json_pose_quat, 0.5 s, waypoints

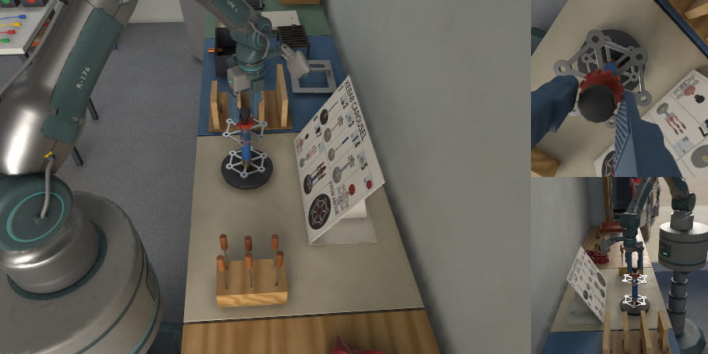R 556 302 239, -1 2 -100, 100 5 -1, 43. Base. Camera 221 -485 944, 29 59 -75, 90 -43 1
{"arm": {"position": [0.556, 0.302, 0.239], "rotation": [0.009, -0.690, -0.724, -0.004], "gripper": 0.043}, "base": [0.000, 0.000, 0.000]}

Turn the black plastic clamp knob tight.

{"arm": {"position": [0.544, 0.321, 0.239], "rotation": [0.004, -0.177, -0.984, -0.011]}}
